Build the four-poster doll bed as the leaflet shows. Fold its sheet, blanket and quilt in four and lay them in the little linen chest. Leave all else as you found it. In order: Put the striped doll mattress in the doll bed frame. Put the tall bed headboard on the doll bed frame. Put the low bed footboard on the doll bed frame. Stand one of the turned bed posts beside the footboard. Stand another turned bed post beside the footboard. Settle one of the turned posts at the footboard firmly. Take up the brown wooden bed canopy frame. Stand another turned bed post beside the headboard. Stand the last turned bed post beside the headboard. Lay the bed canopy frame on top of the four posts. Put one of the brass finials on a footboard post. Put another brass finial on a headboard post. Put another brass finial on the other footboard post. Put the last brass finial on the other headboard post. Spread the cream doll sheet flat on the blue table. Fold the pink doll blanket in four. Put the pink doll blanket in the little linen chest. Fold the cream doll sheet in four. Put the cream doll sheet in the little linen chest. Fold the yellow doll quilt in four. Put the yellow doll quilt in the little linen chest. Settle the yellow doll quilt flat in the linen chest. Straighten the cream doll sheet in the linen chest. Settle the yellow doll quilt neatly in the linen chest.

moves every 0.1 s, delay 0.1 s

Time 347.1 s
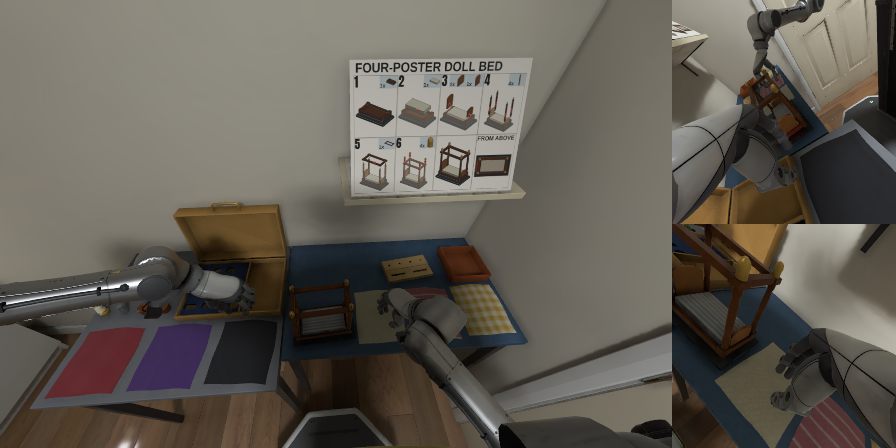C546 R539678320493600497471501596028t515528635i526572636m507573635r489543571e592646223 L431658320501600500400501491028t515471634i525427636m506427635r489426631e349567266 E496545

R497514490501516500500
R498512491500514500500
R499510492500511500500
R499507494500508499500
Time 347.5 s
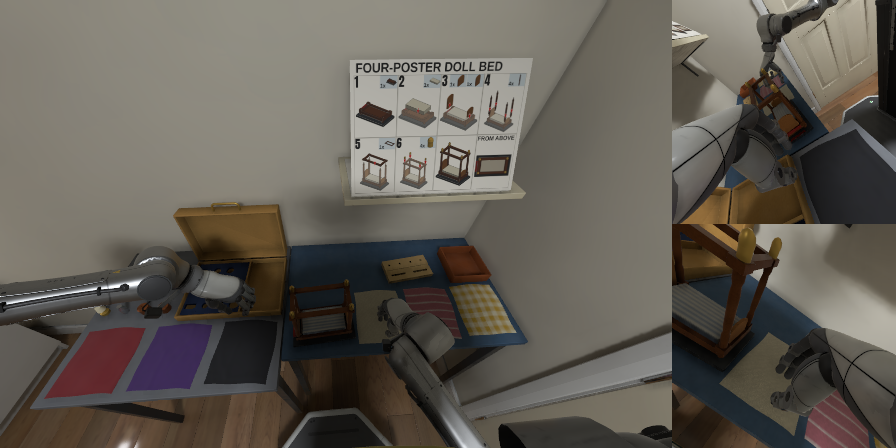C546 R538684317493600499491500600028t515528635i526572636m507573635r489543571e580648214 L431658320501600500400501491028t515471634i525427636m506427635r489426631e350567266 E496545

R499505496500506499500
hold
hold
hold
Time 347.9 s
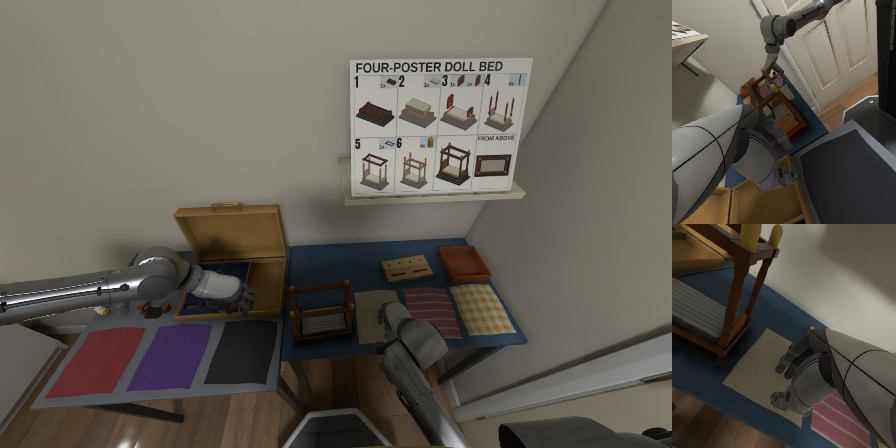C546 R538685316493600499496501600028t515528635i526572636m507573635r489543571e576648212 L431658320501600500400501491028t515471634i525427636m506427635r489426631e350567266 E496545

R501506499
R501512500501500501500
R501515500
R501515500
R500514500
